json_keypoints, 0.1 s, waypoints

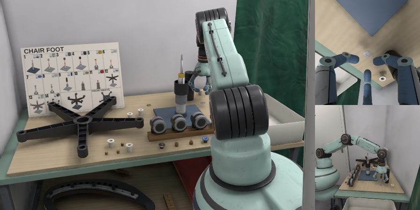R -220 -649 68, 0 1 -100, 23 -97 -1, 34, tips 0 -30 134, 20 11 132, -19 11 132. Base. Camera 294 576 581, -21 -89 -40, -97 24 -2
{"arm": {"points": [-219.7, -650.0, 188.1, -225.7, -623.2, 68.2, -213.5, -675.6, 67.9], "thumb": [0.0, -29.7, 134.0], "index": [19.6, 11.3, 131.9], "middle": [-19.3, 11.3, 131.9]}, "base": [0.0, 0.0, 0.000]}

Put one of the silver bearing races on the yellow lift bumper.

{"arm": {"points": [-221.7, -651.6, 176.1, -227.8, -626.0, 56.1, -215.8, -676.6, 56.0], "thumb": [0.0, -24.1, 133.0], "index": [21.3, 12.1, 132.5], "middle": [-20.7, 12.1, 132.5]}, "base": [0.6, 0.4, 0.000]}
